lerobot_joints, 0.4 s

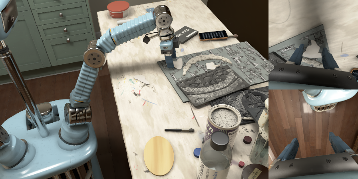R joints -3 -5 26 80 -17 113 24, 320 -202 945, 0 0 -100, 0 100 0, 94. L joints 4 -2 -65 53 -9 99 -20, 148 669 912, 6 17 -98, -81 59 6, 56. Torso joints 242. Camera 1005 229 1640, -70 21 -68, 35 93 -8
{"right_j1.pos": -3.4, "right_j2.pos": -5.0, "right_j3.pos": 26.1, "right_j4.pos": 80.4, "right_j5.pos": -16.6, "right_j6.pos": 113.3, "right_j7.pos": 23.9, "right_grip.pos": 100, "left_j1.pos": 3.9, "left_j2.pos": -2.3, "left_j3.pos": -64.6, "left_j4.pos": 52.5, "left_j5.pos": -9.5, "left_j6.pos": 98.8, "left_j7.pos": -19.7, "left_grip.pos": 59, "t1.pos": 242.4}

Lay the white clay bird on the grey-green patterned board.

{"right_j1.pos": -3.4, "right_j2.pos": -5.0, "right_j3.pos": 26.1, "right_j4.pos": 80.4, "right_j5.pos": -16.6, "right_j6.pos": 113.3, "right_j7.pos": 23.9, "right_grip.pos": 100, "left_j1.pos": -1.8, "left_j2.pos": -8.5, "left_j3.pos": -52.4, "left_j4.pos": 52.8, "left_j5.pos": -20.3, "left_j6.pos": 106.0, "left_j7.pos": -16.6, "left_grip.pos": 59, "t1.pos": 242.4}
